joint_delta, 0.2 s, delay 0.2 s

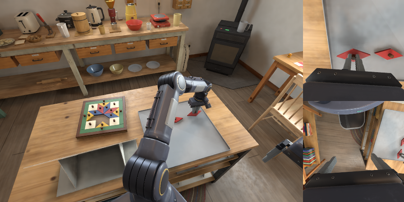R joints -46 24 -4 87 -13 83 45, 378 2 398, 0 0 -100, 0 100 0, 110. L joints 38 61 19 55 -40 61 64, 564 482 55, 0 0 -100, -97 26 0, 12. Torso joints 587. Base. Head 62 46. Camera 12 71 802, 33 61 -72, 88 -47 0

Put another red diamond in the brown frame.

L558375472652541451606496 B500500500
